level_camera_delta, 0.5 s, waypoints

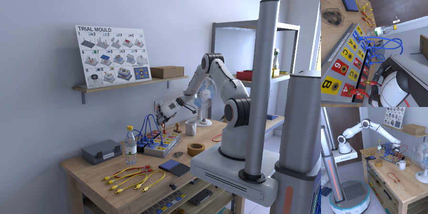R -3 526 1564, -47 78 41, -68 -3 -73, 0, tips 22 51 153, 27 80 156, 9 64 89, -14 61 80, -31 59 73. Base. Camera 641, 0 25 97, 100 0 0

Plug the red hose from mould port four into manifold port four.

R448504510514469521500t506529484i505472481m500499500r500500500l501500501 B500500500
